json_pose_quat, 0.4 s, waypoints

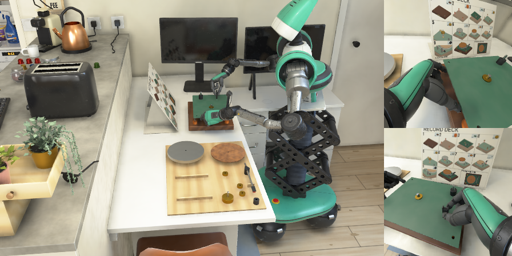R 482 -75 110, -11 58 -81, 97 22 3, 0, tips 15 39 124, 16 55 125, 6 45 63, -10 43 56, -22 42 51. L 478 178 72, 18 -70 -69, -97 -23 -2, 67, tips 15 12 123, 15 -96 126, 6 -43 75, -10 -40 66, -21 -39 60. Base. Camera 184 1952 1034, 19 -85 -49, -98 -21 -2
{"right": {"position": [0.482, -0.075, 0.110], "rotation": [0.233, -0.589, -0.747, -0.201], "gripper": 0.000, "thumb": [0.015, 0.039, 0.124], "index": [0.016, 0.055, 0.125], "middle": [0.006, 0.045, 0.063], "ring": [-0.010, 0.043, 0.056], "little": [-0.022, 0.042, 0.051]}, "left": {"position": [0.478, 0.178, 0.072], "rotation": [0.235, 0.717, -0.575, 0.315], "gripper": 0.067, "thumb": [0.015, 0.012, 0.123], "index": [0.015, -0.096, 0.126], "middle": [0.006, -0.043, 0.075], "ring": [-0.010, -0.040, 0.066], "little": [-0.021, -0.039, 0.060]}, "base": [0.000, 0.000, 0.000]}

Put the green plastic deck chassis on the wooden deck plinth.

{"right": {"position": [0.485, -0.073, 0.111], "rotation": [0.233, -0.588, -0.748, -0.202], "thumb": [0.021, 0.071, 0.108], "index": [0.023, 0.026, 0.108], "little": [-0.021, 0.042, 0.051]}, "left": {"position": [0.480, 0.179, 0.072], "rotation": [0.234, 0.716, -0.577, 0.315], "index": [0.018, -0.095, 0.127], "middle": [0.006, -0.043, 0.074]}}
